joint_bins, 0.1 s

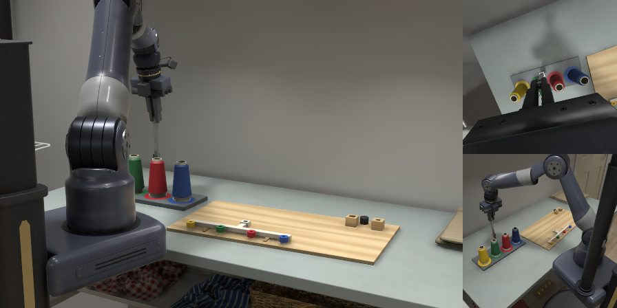R joints -38 39 66 -5 64 28, 516 340 232, 21 6 -98, 22 -98 -1, 9. Torso joints 462. Camera -758 -1106 544, 73 65 -21, 67 -74 0

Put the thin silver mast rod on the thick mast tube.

128 129 129 128 127 128 0 128
